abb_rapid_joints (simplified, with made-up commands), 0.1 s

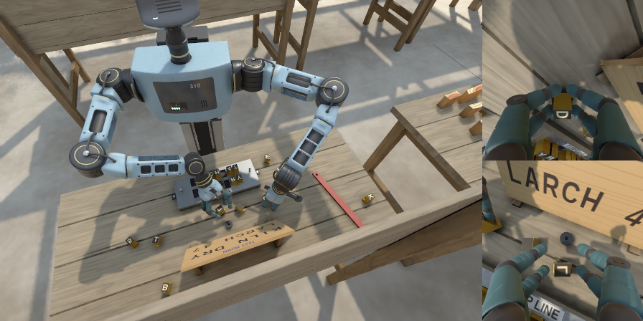R joints 82 16 -108 110 -138 61 -16, 427 75 923, 44 32 -84, 59 -81 0, 42, tips 19 -29 131, 19 29 131, -19 29 131, -19 -29 131. L joints 95 66 -120 110 -85 63 11, 405 270 901, -8 -17 -98, 88 -48 1, 6, tips 19 13 129, 19 -9 127, -19 -20 131, -19 20 131. Torso joints 761. Base. Camera 780 124 1791, -54 5 -84, 11 99 -1
T_ROB_R: MoveAbsJ [81.5,16.4,-108.1,110.0,-138.0,61.0,-15.9], v10, fine, tool0;
T_ROB_R: g_MoveTo 41.5;
T_ROB_R: Set_thumb [18.6,-29.1,130.9];
T_ROB_R: Set_index [18.6,28.6,131.2];
T_ROB_R: Set_middle [-18.6,28.7,130.8];
T_ROB_R: Set_ring [-18.6,-28.8,130.9];
T_ROB_L: MoveAbsJ [95.4,66.2,-120.0,109.6,-85.5,62.8,10.9], v10, fine, tool0;
T_ROB_L: g_MoveTo 6.1;
T_ROB_L: Set_thumb [18.6,12.8,128.6];
T_ROB_L: Set_index [18.6,-9.5,127.1];
T_ROB_L: Set_middle [-18.6,-19.9,130.7];
T_ROB_L: Set_ring [-18.6,19.6,130.8];
Set_torso [760.8];
Set_base [0.0,0.0,0.0];

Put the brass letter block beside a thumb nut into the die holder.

T_ROB_R: MoveAbsJ [79.5,15.8,-109.4,108.4,-140.7,59.9,-15.2], v100, fine, tool0;
T_ROB_R: g_MoveTo 22.0;
T_ROB_R: Set_thumb [18.6,-17.1,130.9];
T_ROB_R: Set_index [18.6,16.6,131.2];
T_ROB_R: Set_middle [-18.6,16.7,130.9];
T_ROB_R: Set_ring [-18.6,-16.8,130.9];
T_ROB_L: MoveAbsJ [94.7,66.1,-120.2,109.2,-85.8,62.2,10.7], v30, fine, tool0;
T_ROB_L: g_MoveTo 5.4;
T_ROB_L: Set_thumb [18.6,13.4,129.2];
T_ROB_L: Set_index [18.6,-8.8,127.5];
T_ROB_L: Set_middle [-18.6,-8.7,126.9];
T_ROB_L: Set_ring [-18.6,8.7,127.1];
Set_base [-0.1,0.0,0.0];
